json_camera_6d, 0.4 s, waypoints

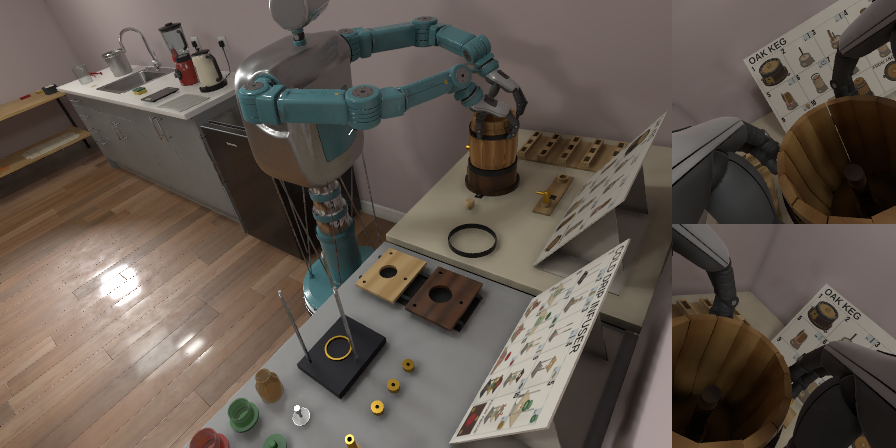R 482 -273 1187, 28 66 70, 89 10 -45, 69, tips 6 4 123, 22 88 125, 6 86 125. L 539 -353 1265, 10 88 46, -82 -20 54, 68, tips 7 -4 123, 22 -89 125, 6 -86 125. Base. Camera 1575, -21 -77 -60
{"right": {"position": [0.482, -0.273, 1.187], "rotation": [0.363, -0.745, 0.560, 0.890, 0.100, -0.445], "gripper": 0.069, "thumb": [0.006, 0.004, 0.123], "index": [0.022, 0.088, 0.125], "middle": [0.006, 0.086, 0.125]}, "left": {"position": [0.539, -0.353, 1.265], "rotation": [-0.571, 0.430, -0.699, -0.815, -0.197, 0.545], "gripper": 0.068, "thumb": [0.007, -0.004, 0.123], "index": [0.022, -0.089, 0.125], "middle": [0.006, -0.086, 0.125]}, "base": [0.000, 0.000, 0.000]}

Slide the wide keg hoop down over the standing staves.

{"right": {"position": [0.487, -0.287, 1.200], "rotation": [0.351, -0.758, 0.550, 0.892, 0.092, -0.442], "gripper": 0.056, "thumb": [0.027, 0.016, 0.124], "index": [0.026, 0.084, 0.126], "middle": [0.006, 0.087, 0.125]}, "left": {"position": [0.529, -0.339, 1.257], "rotation": [-0.582, 0.407, -0.705, -0.808, -0.194, 0.556], "gripper": 0.053, "thumb": [0.029, -0.014, 0.124], "index": [0.025, -0.081, 0.125], "middle": [0.006, -0.086, 0.125]}, "base": [0.000, 0.000, 0.000]}
